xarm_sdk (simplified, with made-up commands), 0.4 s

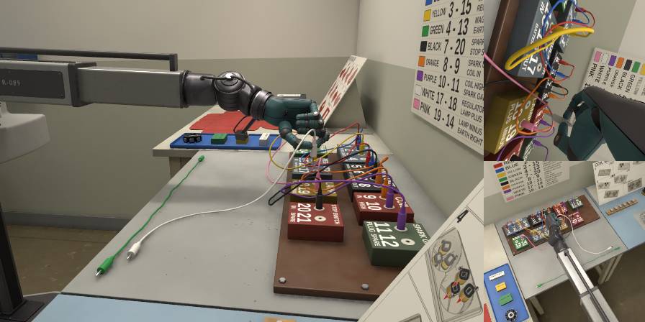R 934 -47 121, 49 -75 -43, 84 54 2, 0, tips 19 37 104, 20 57 103, 7 33 70, -8 29 64, -17 31 57. Base. Camera 931 -751 314, -20 93 -30, 98 20 -2
arm.set_servo_cartesian([934.3, -46.6, 121.5, 177.2, 64.4, 120.1])
arm.set_gripper_position(0)
arm.move_thumb(18.6, 37.0, 103.7)
arm.move_index(20.1, 57.3, 103.5)
arm.move_middle(7.0, 32.8, 70.4)
arm.move_ring(-7.7, 29.0, 64.5)
arm.move_little(-16.9, 30.7, 57.0)
base.move(0.0, 0.0, 0.0)

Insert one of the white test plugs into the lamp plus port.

arm.set_servo_cartesian([934.6, -45.9, 88.1, 177.1, 64.5, 120.0])
arm.move_thumb(18.6, 39.0, 100.7)
arm.move_index(19.5, 53.2, 101.9)
arm.move_middle(7.0, 32.7, 71.4)
arm.move_ring(-8.3, 29.2, 62.8)
arm.move_little(-16.5, 31.2, 57.4)
